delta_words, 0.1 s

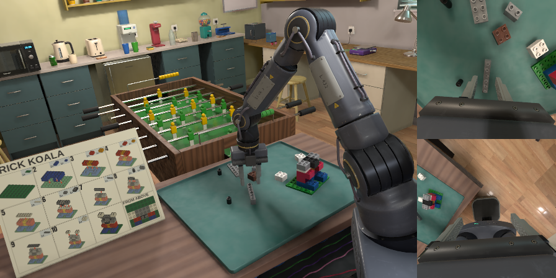R 642 263 868, 0 100 0, 96 0 -28, 110. L 78 583 930, 0 100 0, 100 0 3, 40. Base. Camera 642, -4 41 91, 100 10 0

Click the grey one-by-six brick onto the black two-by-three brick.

R tipaway 0 L down 4 near 1 B500500500
